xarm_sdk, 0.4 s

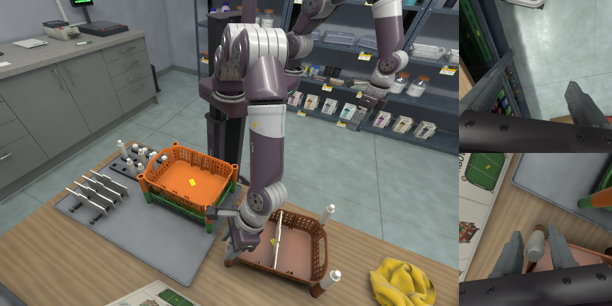R 412 -499 127, -16 -27 -95, -85 52 -1, 38. L 425 158 252, 0 0 -100, 0 100 0, 94. Base. Camera 567 -671 680, -52 51 -68, 67 74 5
right.set_servo_cartesian([411.8, -499.3, 126.8, -179.7, -18.1, -121.8])
right.set_gripper_position(346)
left.set_servo_cartesian([424.5, 157.7, 252.4, 179.9, -0.1, 180.0])
left.set_gripper_position(850)
base.move(0.0, 0.0, 0.0)

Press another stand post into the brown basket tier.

right.set_servo_cartesian([392.7, -500.6, 187.1, -179.6, -18.1, -122.9])
left.set_servo_cartesian([424.5, 157.7, 252.3, 179.9, -0.1, 180.0])
base.move(0.0, -0.1, 0.0)
